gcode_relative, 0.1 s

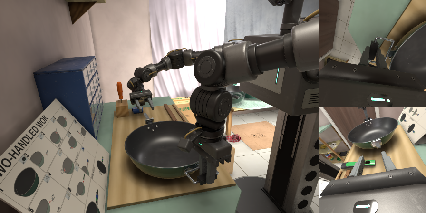R 623 -162 121, -17 93 -31, 98 17 -3, 50. L 516 330 104, 0 0 -100, 27 -96 0, 19. Base. Camera 699 729 475, -15 -92 -36, -98 18 -5

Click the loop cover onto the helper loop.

T1 G91 G1 X-4.4 Y1.8 Z-1.0 A-2.9 B2.4 C-1.5 S53.2
T2 G91 G1 X0.0 Y0.0 Z0.0 A0.0 B0.0 C0.0 S0.0
